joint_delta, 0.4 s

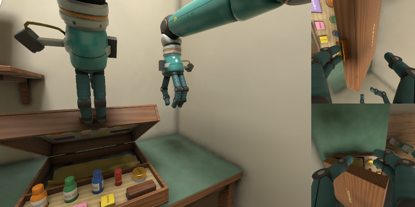R joints 111 20 -75 28 -85 97 6, 626 -56 233, 0 -2 -100, -90 -44 0, 40, tips 0 -29 146, 12 28 147, -12 28 147. L joints 106 55 -74 124 -113 101 112, 478 133 256, 57 23 -79, 73 31 62, 88, tips 0 53 145, 12 -52 146, -12 -52 146. Torso joints 467. Base. Head 0 7. Camera 200 0 279, 99 0 -12, 0 -100 0

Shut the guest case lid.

R500500500499500500500499t500501500i500500500m500499500 L491496495503493495502498t500500500i500503501m500501500 B500500500 E500500
